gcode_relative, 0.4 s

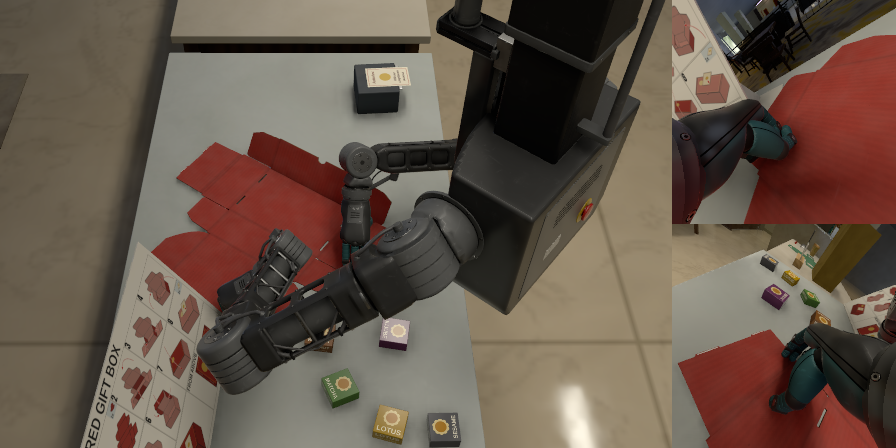R 324 9 16, -5 -3 -100, -55 83 0, 66, tips 13 9 123, 22 89 125, 5 90 123, -12 92 122. L 434 303 0, 4 8 -100, -52 -85 -9, 0, tips 35 -65 102, 21 -42 63, 5 -39 63, -10 -37 59. Base. Camera -321 872 1416, 41 -49 -77, -76 -65 1

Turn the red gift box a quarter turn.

T1 G91 G1 X0.0 Y0.0 Z0.0 A0.0 B0.0 C0.0 S70.9
T2 G91 G1 X2.2 Y3.7 Z-0.1
T2 M100 (middle) 0.0 -1.4 -0.1
